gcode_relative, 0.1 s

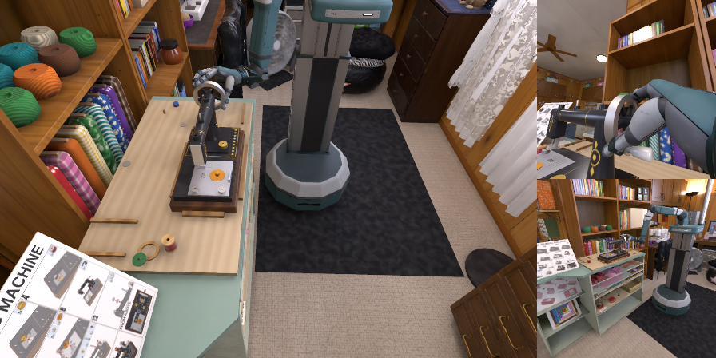R 566 -447 1075, 87 -36 -34, 2 -67 74, 93, tips 15 -8 124, 21 102 126, 4 100 126. Base. Camera 1379 -261 1606, -66 0 -75, -2 100 2

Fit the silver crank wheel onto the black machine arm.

G91 G1 X1.6 Y0.1 Z0.0 A-0.5 B-0.2 C-0.1 S78.4
